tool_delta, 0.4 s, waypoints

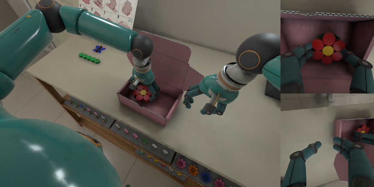R 166 409 235, -18 98 11, -82 -21 53, 31, tips 0 -25 146, 12 23 147, -12 23 147. L -7 511 374, 0 100 1, -83 0 55, 71, tips 0 44 145, 12 -44 146, -12 -45 146. Base. Camera 1320, -4 81 58, 100 4 0

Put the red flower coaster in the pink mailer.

R500500500500500500501t500500500i500500500m500500500 L499500528500500500486t500486498i500512499m500511499 B500500500
